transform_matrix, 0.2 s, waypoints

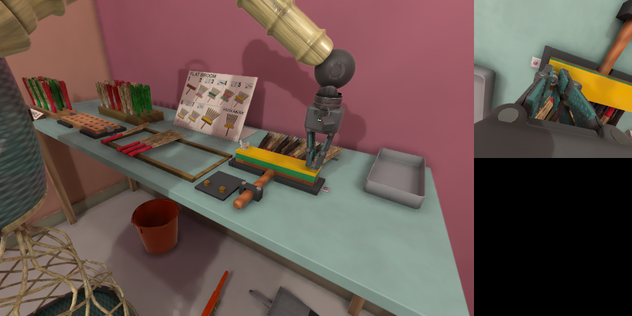R 718 -472 84, 0 1 -100, -21 98 1, 12. Base. Camera 175 -690 355, 65 62 -45, 70 -72 2
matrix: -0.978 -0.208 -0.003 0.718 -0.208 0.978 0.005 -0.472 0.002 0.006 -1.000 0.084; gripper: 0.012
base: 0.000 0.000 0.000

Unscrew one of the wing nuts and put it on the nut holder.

matrix: -0.847 -0.531 -0.001 0.717 -0.531 0.847 0.001 -0.473 0.000 0.002 -1.000 0.085; gripper: 0.000
base: 0.000 0.000 0.001
